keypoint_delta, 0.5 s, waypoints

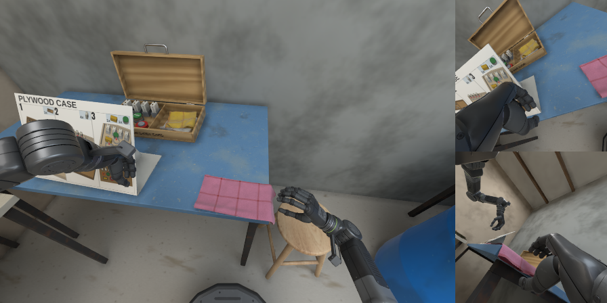R 184 565 290, -88 26 41, -23 -97 11, 57, tips 15 11 124, 21 83 125, 4 83 125, -13 83 122, -27 86 109. L -274 412 290, 1 99 -10, 7 -10 -99, 16, tips 15 -31 124, 21 -62 125, 4 -63 125, -13 -63 121, -28 -65 109. Base. Head 0 42. Camera 560, 0 72 69, 100 0 0

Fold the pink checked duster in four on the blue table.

R462498504499500501499500501t500500500i500501500m500499500r500499500l500500500 L431469458499505525498497525t500501501i500500500m500500500r500500500l500500500 B500500500
